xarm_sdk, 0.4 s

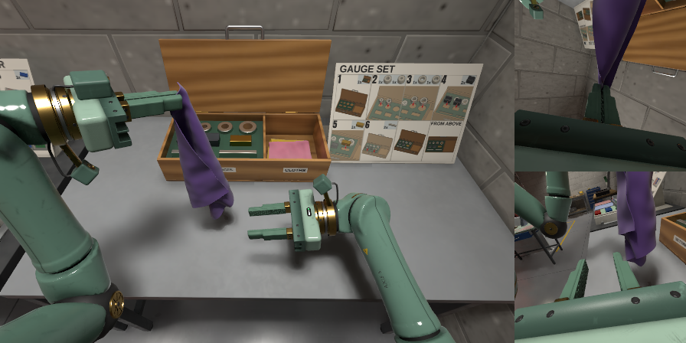R 361 5 165, 0 99 -16, 100 -1 -2, 40. L 440 126 392, 55 -81 -22, 83 56 1, 2. Base. Head 0 50. Camera 126 0 603, 64 0 -77, 0 -100 0
right.set_servo_cartesian([360.7, 4.9, 164.8, -173.7, -81.0, 83.5])
right.set_gripper_position(308)
left.set_servo_cartesian([439.7, 126.0, 391.8, 177.2, 77.1, 121.3])
left.set_gripper_position(14)
base.move(0.0, 0.0, 0.0)
head.move(-0.1, 50.0)

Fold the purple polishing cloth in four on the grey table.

right.set_servo_cartesian([360.3, 5.0, 164.9, -173.6, -81.0, 83.4])
left.set_servo_cartesian([441.5, 127.5, 391.6, 177.3, 80.3, 121.7])
left.set_gripper_position(0)
base.move(-0.1, 0.1, 0.0)
